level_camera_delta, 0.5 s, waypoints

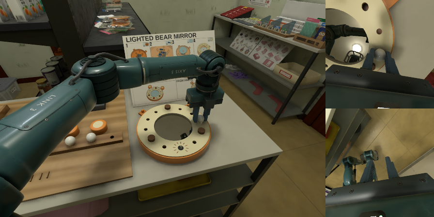R 386 289 95, 0 100 0, 93 0 -36, 30. L 136 390 426, 1 100 1, 98 -1 20, 27. Base. Head 17 39. Camera 447, 0 63 78, 100 0 0

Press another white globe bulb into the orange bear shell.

R500500500 L500495500500500500514 B500500500 E500500
